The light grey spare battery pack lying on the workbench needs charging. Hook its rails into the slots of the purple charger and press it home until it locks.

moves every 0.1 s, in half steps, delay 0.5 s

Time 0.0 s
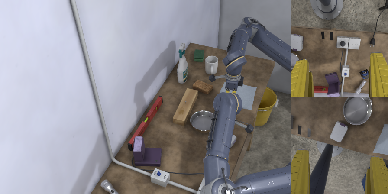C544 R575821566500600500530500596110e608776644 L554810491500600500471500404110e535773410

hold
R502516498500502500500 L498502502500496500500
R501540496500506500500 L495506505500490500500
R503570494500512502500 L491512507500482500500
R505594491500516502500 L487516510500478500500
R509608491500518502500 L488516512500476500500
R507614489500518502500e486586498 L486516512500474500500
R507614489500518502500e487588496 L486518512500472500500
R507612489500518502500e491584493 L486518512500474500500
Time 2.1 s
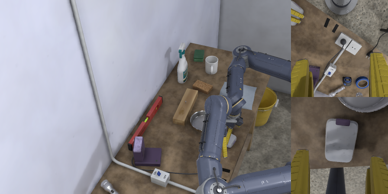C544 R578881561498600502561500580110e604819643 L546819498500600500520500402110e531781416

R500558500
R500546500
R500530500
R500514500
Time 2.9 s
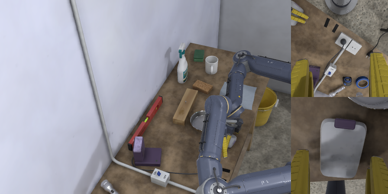C544 R577894561498600502560500580110e606827642 L546819498500600500520500402110e531781416

R500500500500500500460
R500500500500500500460
hold
R500500500500500500460
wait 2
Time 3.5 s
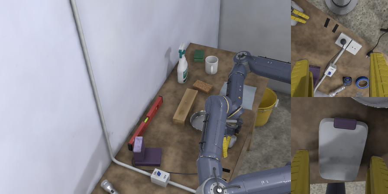C544 R577896562498600502561500580110e606828642 L546819498500600500520500402110e531781416

hold
R500496500 L498500500502498498500
R497478496496494503500 L494502501503494494500
R493456493491486505500e512486514 L486504504504490487500
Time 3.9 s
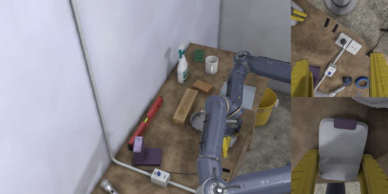C544 R577896562498600502561500580082e606828642 L546819498500600500520500402110e531781416

R485434482485478510500 L477506505507486481500
R476422471481472511500 L469506506509482475500
R463418455480470513500 L462508503508480473500
R456424448480470515500 L458506506506480473500
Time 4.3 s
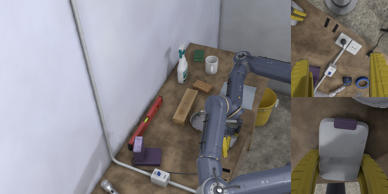C544 R577896562498600502560500580074e606828642 L546819498500600500520500402110e531781416

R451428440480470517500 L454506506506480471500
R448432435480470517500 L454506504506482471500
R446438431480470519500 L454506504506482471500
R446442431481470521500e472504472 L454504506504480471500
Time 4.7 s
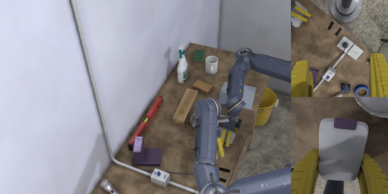C544 R574884558492599491548511587074e608824644 L542820499513599505530501405110e531787413

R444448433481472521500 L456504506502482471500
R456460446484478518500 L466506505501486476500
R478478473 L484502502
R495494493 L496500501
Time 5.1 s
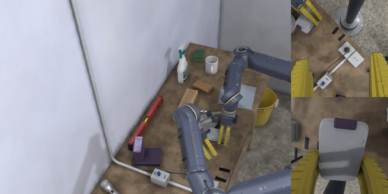C544 R565869546486596475526528592074e603819641 L533822500533594513543497410110e531793412

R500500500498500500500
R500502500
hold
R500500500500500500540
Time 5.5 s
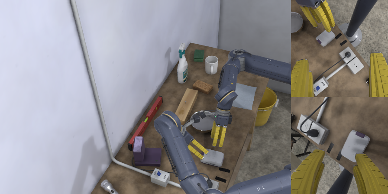C544 R554858533479590461503541591062e597819635 L524822501549585519552489415110e530797415

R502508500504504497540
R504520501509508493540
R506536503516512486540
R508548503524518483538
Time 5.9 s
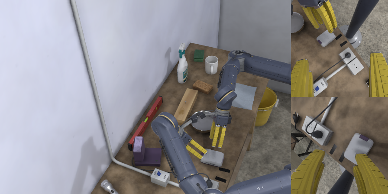C544 R553857532478589459501542591062e597819635 L523822501550584520553488416110e530797415

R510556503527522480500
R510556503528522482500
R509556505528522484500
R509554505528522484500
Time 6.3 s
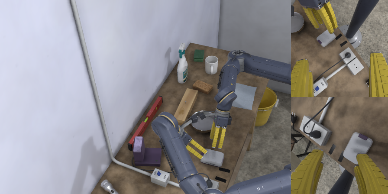C544 R554859532479590462505540592072e595819634 L524822501550584520553489416110e530797415

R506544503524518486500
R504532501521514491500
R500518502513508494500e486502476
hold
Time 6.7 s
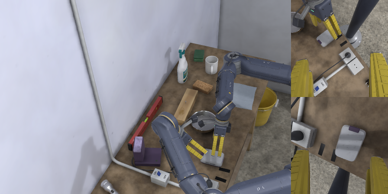C544 R555870532488597481522522595110e588816626 L524822501550584520553488416110e530797415

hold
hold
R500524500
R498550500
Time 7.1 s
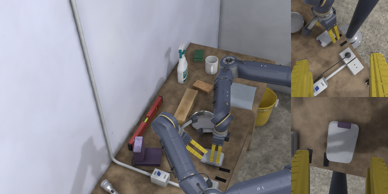C544 R557880533496600499536502593110e582815617 L523822501550584520553488416110e530797415

R500562500
R500558500
R500546500
R500532500
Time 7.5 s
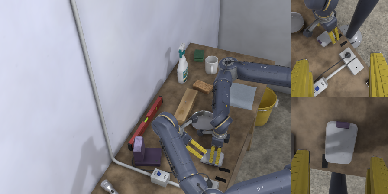C544 R557880533497600501537500593110e581816615 L524822501550584520553489416110e530797415

R500514500
R500504500
hold
hold
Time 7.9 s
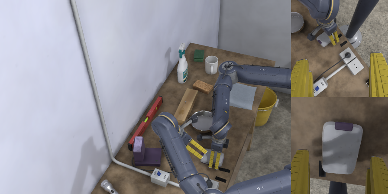C544 R556891533498600502537499593110e582822615 L524822501550584520553489416110e530797415

R500500500500500500460
R500500500500500500460
R500500500500500500460
hold
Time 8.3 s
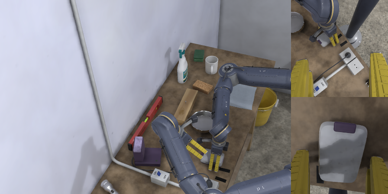C544 R556896533497600501537500593110e582825614 L524822501550584520553489416110e530797415

R500500500500500500460
R500500500500500500471
hold
hold
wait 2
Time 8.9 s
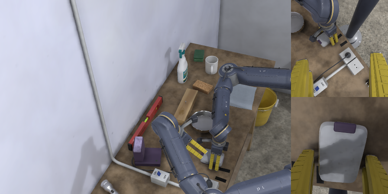C544 R556896533497600501537500593090e582825614 L524822501550584520553489416110e530797415

R500486500496498503500 L498500500500498498500
R498464498491492505500e509492519 L498502502499496494500
R493438493485484508500e512482527 L496504503501496490500
R488418488481478511500e512472531 L492504503500494486500
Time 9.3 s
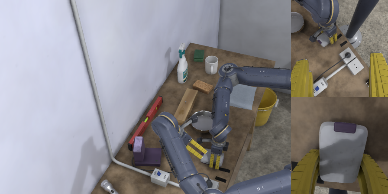C544 R556896533497600501537500593074e582825614 L523822501550584520553489416110e530797415

R481412480478476513500 L486502502500492484500
R477414477478476515500 L484500502500490484500
R474420471478474515500 L482500502500492484500
R470424470478474517500 L480502501500492484500
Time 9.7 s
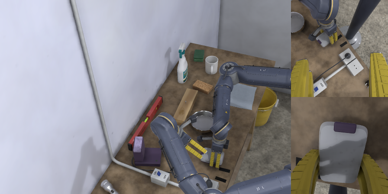C544 R556891533495600497533504594074e583824616 L523823501552583520554487417110e530797415

R468430470478476519500 L480502503499492482500
R469434468477476521500 L482500502499492482500
R471438468479476521500e507512507 L484500502498492484500
R472440470479478521500e507516507 L484502502498492484500
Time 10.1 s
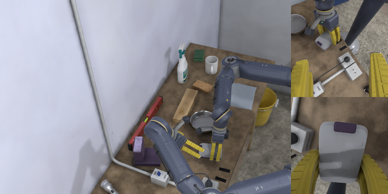C544 R553876529489598483518519596074e586819622 L521823502559578523556481420110e529799417

R472444472479478523500 L488504504498492482500
R474446473479478525500 L493506505498494482500
R479452477481480525500 L497506506498494482500
R481456480482480527500 L503508506498494482500
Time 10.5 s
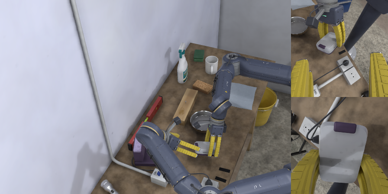C544 R546860522480591463494536593074e587816624 L516823502567569527558473423110e528800420

R484460484482480527500 L509512507498494482500
R488464486482482527500 L518514512498494484500
R490472489483484525500 L522514513498494484500
R495482493487488520500 L526516513498496484500
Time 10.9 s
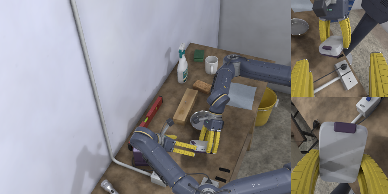C544 R540848516473581447473546584074e588818625 L514824503574560529558464427110e528802423

R498490498492494513500 L530518514499496490500
R500496500495498507500 L541524518
R500498500 L545524516
L540522515
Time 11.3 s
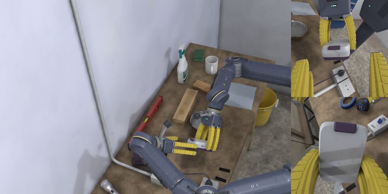C544 R537841513467568434453549573074e591823627 L517826505580552532556456430110e527807424

L526514511502500498500
L513506504
hold
hold
